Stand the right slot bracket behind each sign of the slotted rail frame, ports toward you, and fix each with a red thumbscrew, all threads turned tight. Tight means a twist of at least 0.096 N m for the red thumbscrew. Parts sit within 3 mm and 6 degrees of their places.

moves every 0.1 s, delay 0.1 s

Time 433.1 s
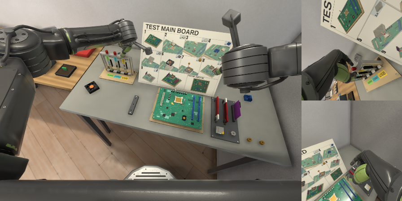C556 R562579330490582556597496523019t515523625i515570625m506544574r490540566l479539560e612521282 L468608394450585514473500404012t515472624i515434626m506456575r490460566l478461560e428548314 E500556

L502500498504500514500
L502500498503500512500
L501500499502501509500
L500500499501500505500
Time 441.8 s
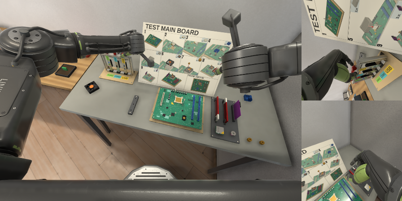C556 R562578330490582556597496523019t515523625i515570625m506544574r490540566l479539560e612521282 L468609394433571522468500405012t516472625i515434626m507457574r490460566l479461560e435549316 E500556

L499499499500496500500
hold
hold
hold
hold
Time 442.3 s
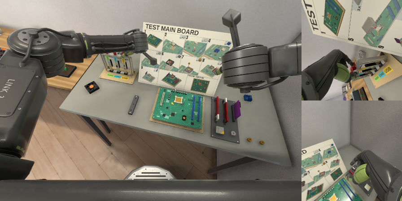C556 R562578330490582556597496523019t515523625i515570625m506544574r490540566l479539560e612521282 L468609394432571520472500404012t516472625i515434626m507457574r490460566l479461560e436550316 E500556

hold
hold
hold
L498498499
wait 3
L499499500
L498499500
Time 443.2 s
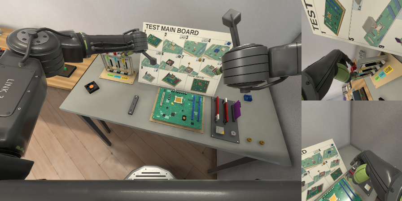C556 R562578330490582556597496523019t515523625i515570625m506544574r490540566l479539560e612521282 L467608394432571520472500404012t516472625i515434626m507457574r490460566l479461560e436549316 E500556

hold
L498498499500499500500t500495500i501506500
Le504497500
Lt500495500i501506500
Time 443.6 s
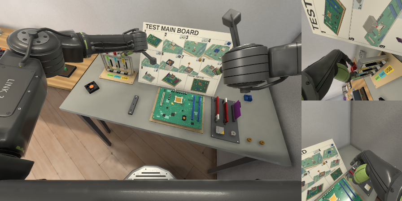C556 R562578330490582556597496523019t515523625i515570625m506544574r490540566l479539560e612521282 L467608395432571519472499404009t516470625i515437626m507457574r490460566l479461560e436550316 E500556

Lt499495500i500506500
L498500499t499495500i500506500
Lt500499499i500503499
Lt501487495i502514494m500500499r500500499l500499499
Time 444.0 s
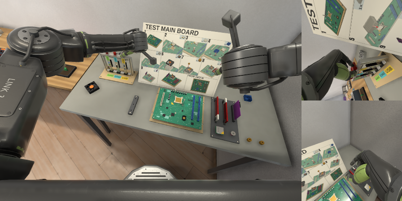C556 R562579330490582556597496523019t515523625i515570625m506544574r490540566l479539560e612521282 L467609395432571519472500404003t515466625i515441627m507457574r490460566l479461560e437549316 E500556

Lt503475490i505525488m500500497r500500497l501500497
L499499499500501500500t504467485i507532483
L500499498500504500500m500500497r500500497l501499497
L500499497500508500500m500500497r500500497l501500497
